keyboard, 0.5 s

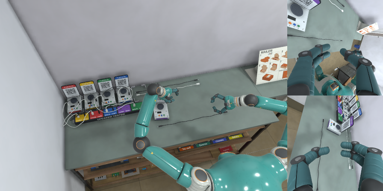R 441 1114 745, -77 59 27, -21 -62 76, 25, tips 0 -21 129, 12 20 131, -12 20 131. L 184 1040 759, 60 73 33, 67 -68 29, 25, tips 0 21 146, 12 -21 147, -12 -20 147. Base. Camera 1388, -1 80 59, 100 1 0

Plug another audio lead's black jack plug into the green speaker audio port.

R> d78 f77 w40 k10 e4 l18 z14 thumb 0 -7 0 index 0 7 0 middle 0 7 0 L> d60 f18 s16 x9 thumb 0 -3 0 index 0 3 0 middle 0 3 0
